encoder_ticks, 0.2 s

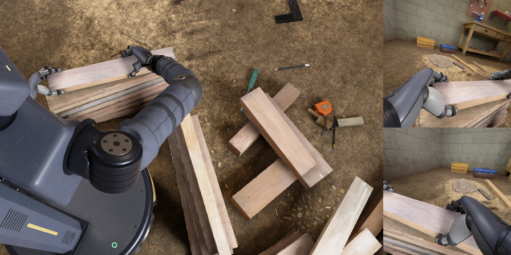R joints 61 9 -123 48 23 25 93, 529 58 287, -28 53 -80, 75 65 16, 69, tips 16 4 125, 20 90 128, 4 87 125, -12 88 121, -27 95 107. L joints -36 12 3 98 -24 8 93, 361 257 294, 60 -55 -58, -75 -63 -18, 68, tips 14 -8 125, 21 -90 128, 3 -91 125, -13 -89 121, -28 -92 108. Torso joints 310. Camera -72 -447 1575, 33 13 -93, 39 -92 1
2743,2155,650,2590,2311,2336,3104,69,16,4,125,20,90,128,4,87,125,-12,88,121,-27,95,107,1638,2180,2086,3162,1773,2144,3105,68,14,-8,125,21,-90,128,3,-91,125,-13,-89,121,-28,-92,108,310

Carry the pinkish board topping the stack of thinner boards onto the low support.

2784,2192,657,2679,2315,2293,3109,55,16,37,122,21,84,129,5,74,123,-12,86,122,-27,91,108,1615,2195,2082,3220,1783,2103,3114,53,17,-40,120,20,-83,129,4,-73,123,-12,-83,121,-27,-89,109,311
